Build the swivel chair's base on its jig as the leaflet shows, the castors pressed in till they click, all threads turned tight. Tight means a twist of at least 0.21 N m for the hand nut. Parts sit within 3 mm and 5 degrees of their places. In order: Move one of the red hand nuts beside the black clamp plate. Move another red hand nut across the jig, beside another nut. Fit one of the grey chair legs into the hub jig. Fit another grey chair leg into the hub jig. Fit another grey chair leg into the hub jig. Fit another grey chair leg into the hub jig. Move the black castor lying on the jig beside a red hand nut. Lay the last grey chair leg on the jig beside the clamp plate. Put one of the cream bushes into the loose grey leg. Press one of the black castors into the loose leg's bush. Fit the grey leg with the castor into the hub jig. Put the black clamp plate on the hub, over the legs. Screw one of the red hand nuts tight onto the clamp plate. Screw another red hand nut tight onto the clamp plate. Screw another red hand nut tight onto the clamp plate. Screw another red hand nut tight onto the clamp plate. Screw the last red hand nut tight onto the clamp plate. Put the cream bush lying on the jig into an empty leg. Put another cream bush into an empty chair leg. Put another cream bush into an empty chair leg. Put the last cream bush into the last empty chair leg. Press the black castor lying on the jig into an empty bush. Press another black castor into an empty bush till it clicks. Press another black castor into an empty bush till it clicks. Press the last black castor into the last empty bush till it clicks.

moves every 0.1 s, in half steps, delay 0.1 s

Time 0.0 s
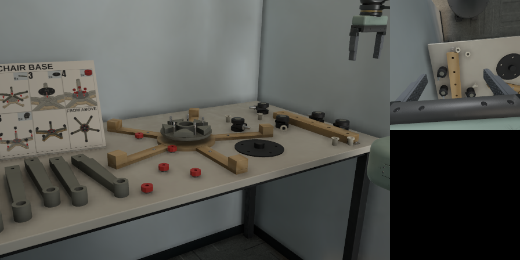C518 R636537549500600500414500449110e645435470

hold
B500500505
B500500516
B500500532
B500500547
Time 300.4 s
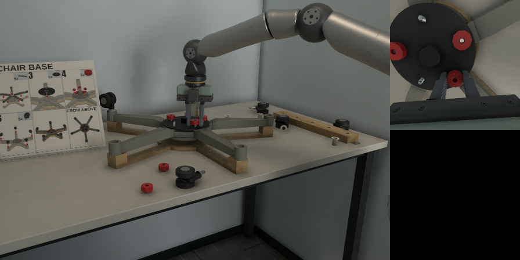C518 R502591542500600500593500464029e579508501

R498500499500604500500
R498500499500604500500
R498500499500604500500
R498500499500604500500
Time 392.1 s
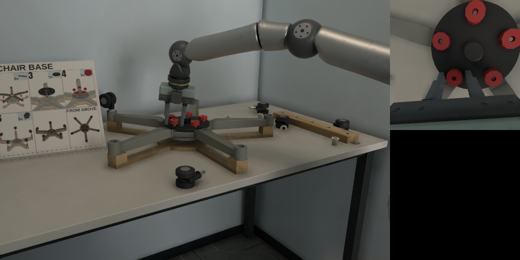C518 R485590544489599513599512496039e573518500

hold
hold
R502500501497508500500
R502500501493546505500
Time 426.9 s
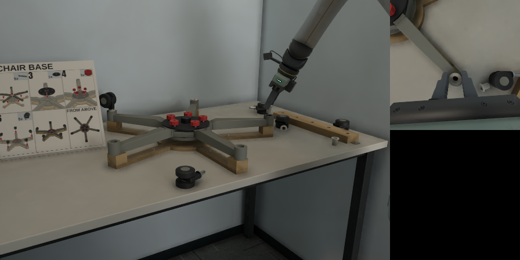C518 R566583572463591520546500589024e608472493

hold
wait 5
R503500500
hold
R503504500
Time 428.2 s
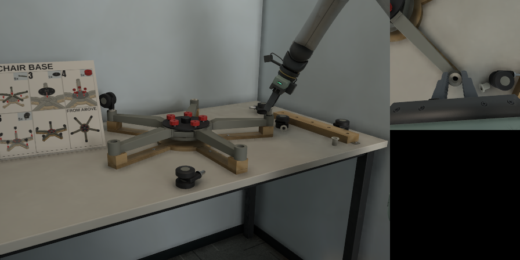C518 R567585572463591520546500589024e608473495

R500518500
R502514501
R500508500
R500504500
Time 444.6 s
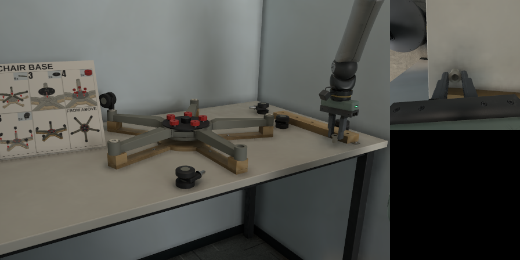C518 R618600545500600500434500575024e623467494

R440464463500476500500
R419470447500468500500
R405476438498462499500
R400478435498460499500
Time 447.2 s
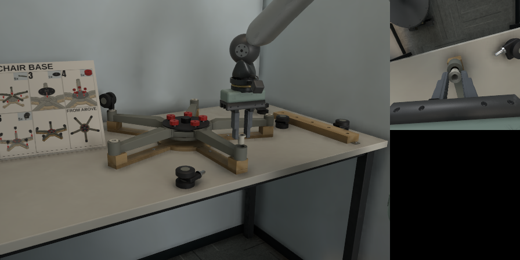C518 R533583490500600500407500464024e597465467

R500506500
R500510500
R500512500
R500516500
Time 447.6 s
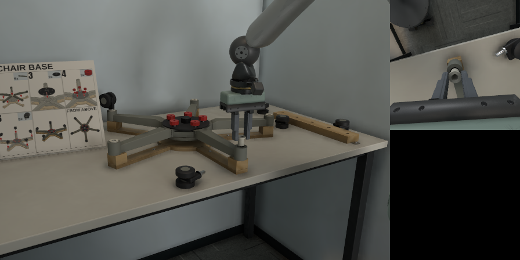C518 R533585490500600500407500464024e596466468

R500518500
R500516500
R500512500
R500510500
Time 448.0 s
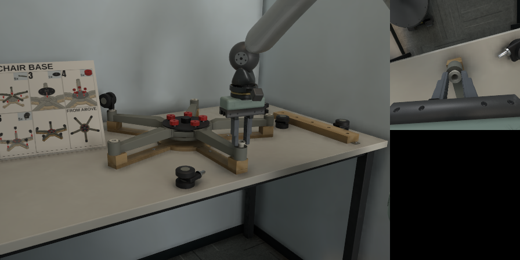C518 R533589490500600500407500464024e594467468

hold
hold
hold
R500500500500500500521
hold
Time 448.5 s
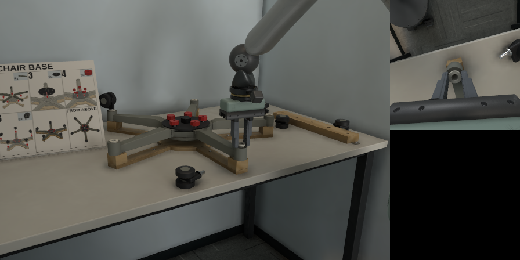C518 R533589490500600500407500464026e594468468

hold
hold
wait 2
R500490500
R498478499500498500500
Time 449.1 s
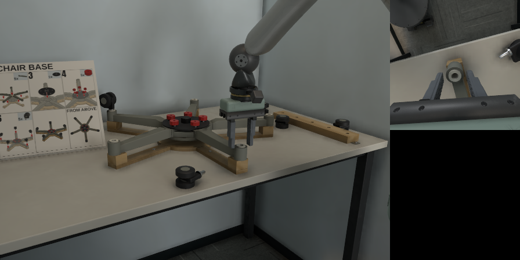C518 R533589490500600500407500464045e594467468

R491470495504486498500
R481472488509472492531
R466482478513450485500
R456496472514432478500
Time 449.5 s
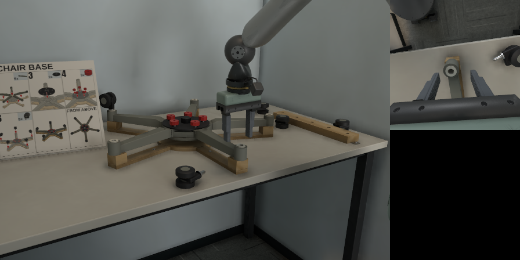C518 R529583488506600507417508444076e593467465

R448504468514424472500
R444506467512420468500
R445508465510420464500
R445508465507422461500
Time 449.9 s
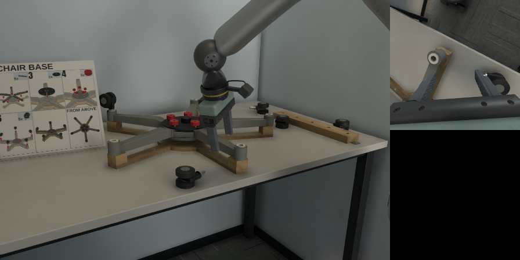C518 R517584480521595524468529410076e579477460

R445508465504424456500
R445508465501426453500
R445506465498428451500
R446506468495430448500
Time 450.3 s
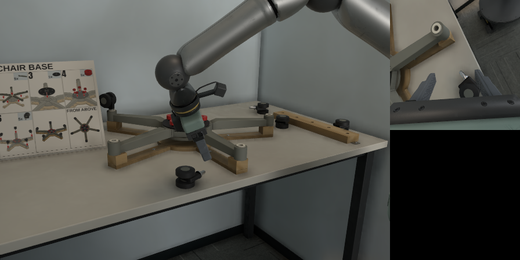C518 R505585473534585541533529410076e565495454

R448506468494436447500
R454506470494446449500
R466504478493462462500
R479504487496476475500
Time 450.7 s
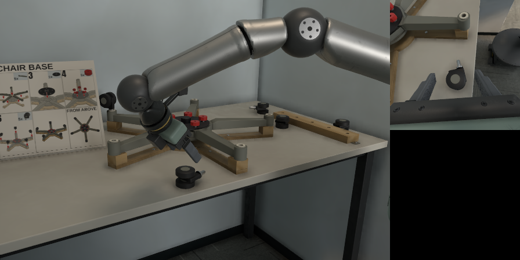C518 R495586466544573552573505432076e554517446

R493500496498488487500
hold
R499500502
hold
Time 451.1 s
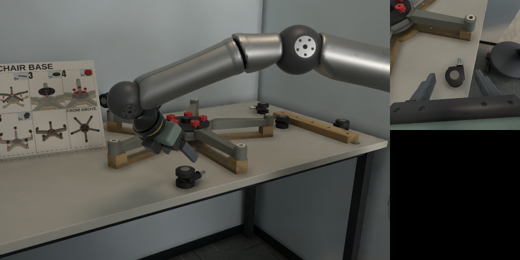C518 R494586466546571554577500436076e553521444

hold
R503510503
R506524508
R509540514
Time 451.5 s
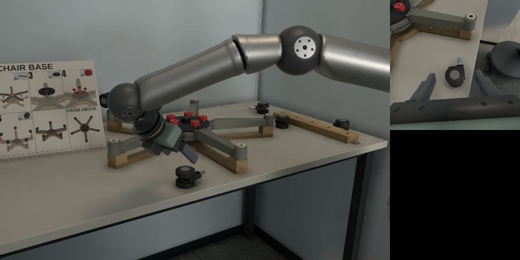C518 R494589466546571554576500436076e553521444

R513552519
R514556518
R511552515500498500500
R508542509
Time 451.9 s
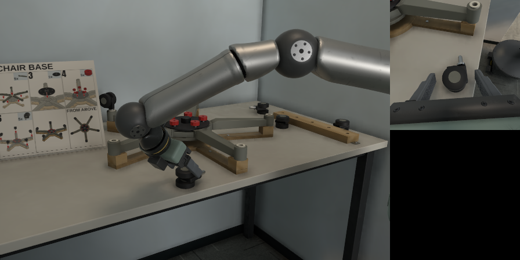C518 R497601470545571554577500436076e553524447

R505532507
R503520505
R503512503
R502506501
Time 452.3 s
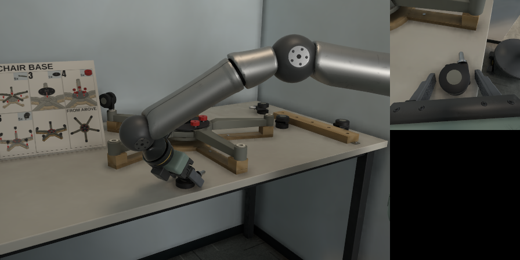C518 R498606471545571554577500436076e552525448

R500502500
hold
R500500500500500500460
R500500500500500500460
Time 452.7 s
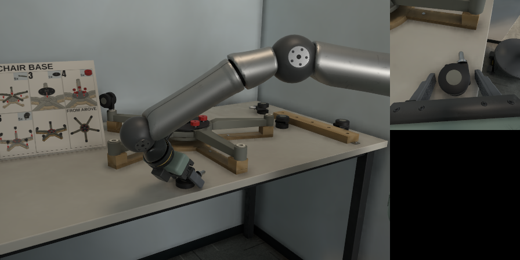C518 R498606471545571554577500436059e552526448

R500500500500500500460
R498500499500500500490
R498500499500500500490
R500500500500500500490
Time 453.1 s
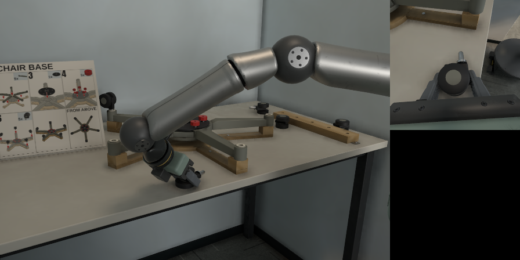C518 R498606471545571554577500436052e552526447

hold
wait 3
R500490500
R499478502500500503500
R488464508498504511500
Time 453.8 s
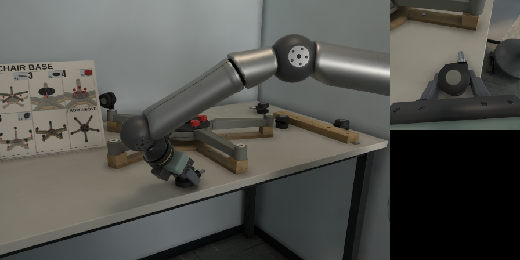C518 R498604471545571555577501436052e553524448

R473458516496508523500
R451456529491512543500
R432456538488518562500e527430551
R418456548483522570500
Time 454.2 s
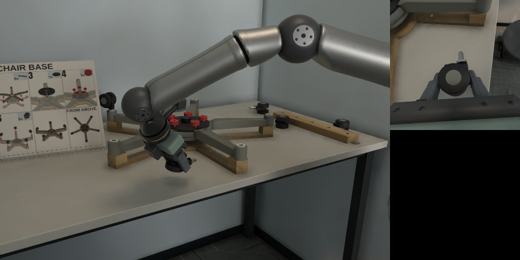C518 R487594477525585547567519428052e557512455

R410458551479526575500
R408456550472528577500
R408452550468528576500
R407450551463528572500
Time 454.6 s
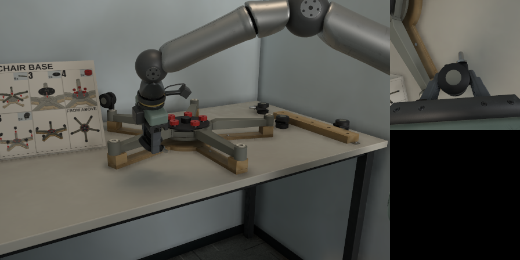C518 R467585488481594528534533412052e564501468

R408452550460528569500
R411452550457526566500
R418456545457522561500
R436476537466516547500
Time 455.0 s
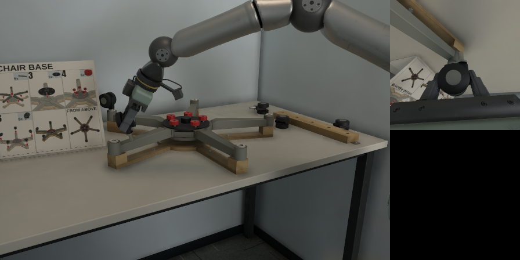C518 R448575499441581508504512401052e569503482

R458494527477510533500
R477508514487506518500
R492514506493502508500
R498510499
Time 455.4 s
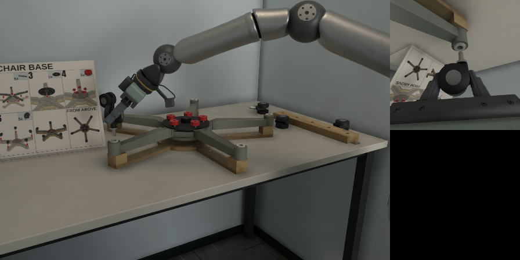C518 R442575502429571502497500400052e569508488

hold
hold
R500502500
R499504502
R499506502
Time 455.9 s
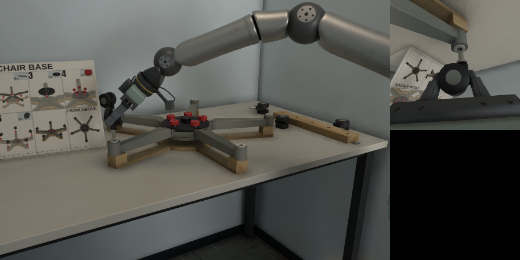C518 R442576503429571502498500400052e569509488

R500508500
R500510500503500500500
R500514500
R500518500500500500500
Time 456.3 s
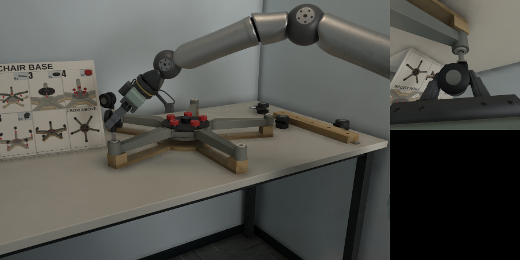C518 R442578503429571502498501400052e569510488

R500520500
R500522500
R500524500
R500522500
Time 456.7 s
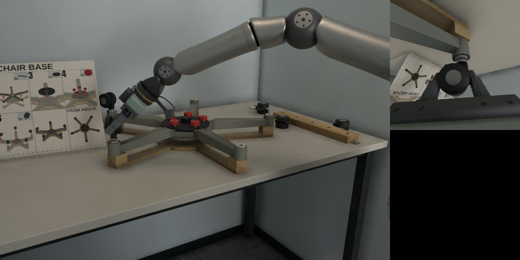C518 R442583503429570502498501400052e568512488

R500526500
R500530500
R500532500
hold
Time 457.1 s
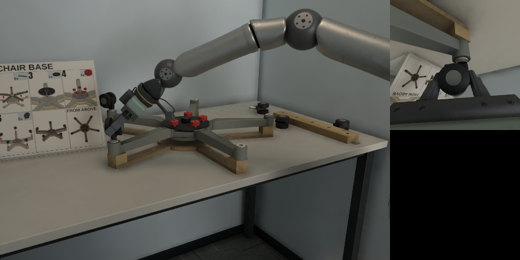C518 R442583503428569502498501400052e568513489

hold
R500526500
R500518500
R500508500
R500500500
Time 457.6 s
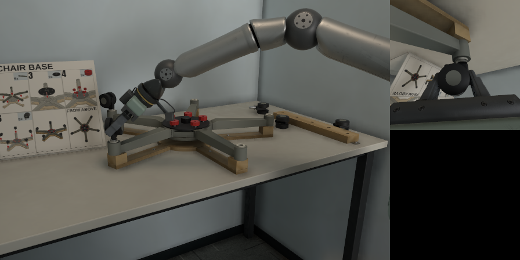C518 R442583503428570502498501400052e568512489

R500496500
R500492500
hold
hold
R500492500500500500520
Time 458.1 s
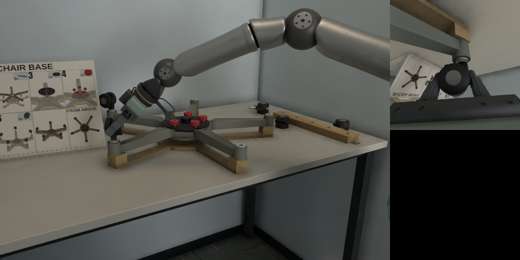C518 R442583503429571502498501400052e568512488

hold
hold
hold
hold
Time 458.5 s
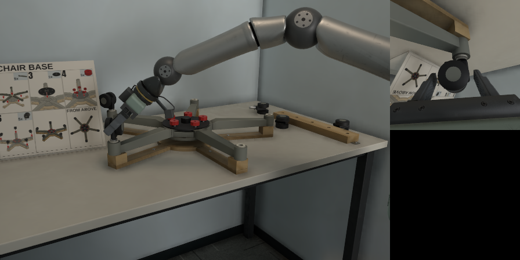C518 R442582503429570502498501400072e568512488

hold
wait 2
R500490500
R500476500
R502456501
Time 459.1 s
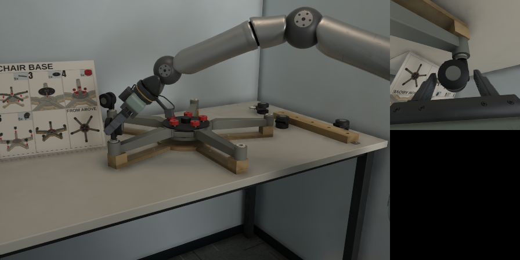C518 R442580503429571502498501400072e568511488

R509446505501500498500
R529454518505496494500
R552472535509492489500
R578492553510490485500
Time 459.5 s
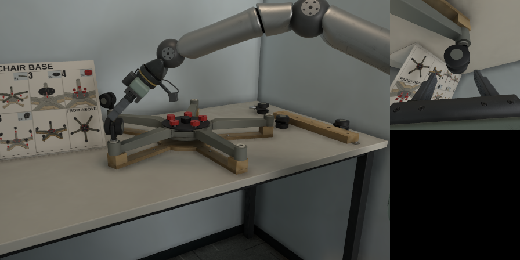C518 R448570507432573503501505400072e574502490

R596506563513486482504e561462549
R606512570516484479500e565466550
R608514571516484479500
R609514570516482479500
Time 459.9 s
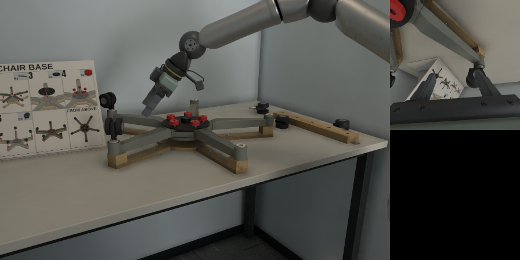C518 R471572522443582505513515402076e588494500

R611516571514482478500
R609514572513482479500
R608514571513482479500
R611514571511482478500
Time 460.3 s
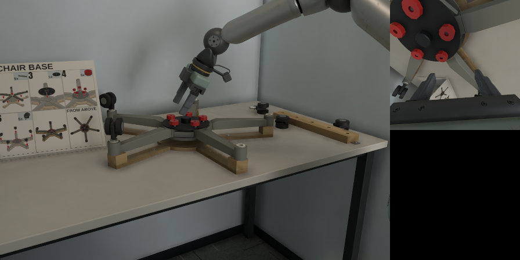C518 R495575538455589507529522407076e601489507

R609514570510480477500
R608514571510480477500
R608514571510482480500
R611512571509482478500
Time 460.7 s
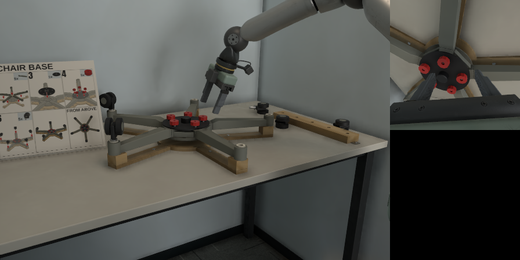C518 R520578553469595509546523415076e613487512

R611512571509480478500e548504524
R608512571509480478500
R611514571507480477500
R608512571506480478500
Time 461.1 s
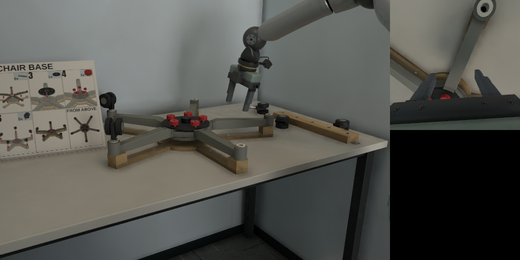C518 R544581569484598511563519425076e623488517

R609512572504480477500
R611512571504480477500
R608512568504480477500
R605510568503482479500
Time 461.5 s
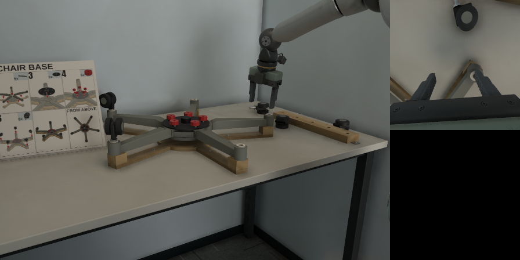C518 R569583585499599513576509436076e630490520

R596510563502482480500e530522521
R572508548502486486500
R547504531501492490500
R521500513
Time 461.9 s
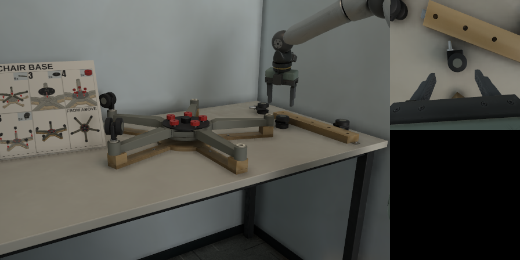C518 R585585596509599514583500445076e635494524

R507500504
hold
hold
R499512502
